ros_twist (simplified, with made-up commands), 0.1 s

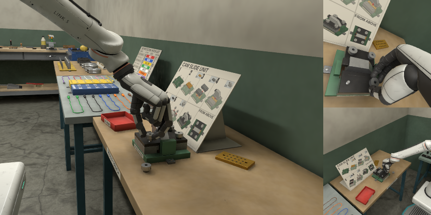R 552 129 85, -1 0 -100, 92 -38 -1, 17, tips 21 48 176, 33 87 177, 8 84 177, -14 60 80, -31 59 72. Base. Camera 316 -655 389, 32 91 -26, 95 -31 4

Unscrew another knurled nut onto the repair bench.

twist: {linear: {x: 0.003, y: 0.002, z: 0.015}, angular: {x: 0.00, y: -0.03, z: 0.42}}
gripper: {position: 0.002}
thumb: {thumb_x: 0.000, thumb_y: 0.000, thumb_z: 0.000}
index: {index_x: 0.000, index_y: 0.000, index_z: 0.000}
middle: {middle_x: 0.000, middle_y: 0.000, middle_z: 0.000}
ring: {ring_x: 0.000, ring_y: 0.000, ring_z: 0.000}
little: {little_x: 0.000, little_y: 0.000, little_z: 0.000}
cmd_vel: {linear: {x: 0.000, y: 0.000}, angular: {z: 0.00}}
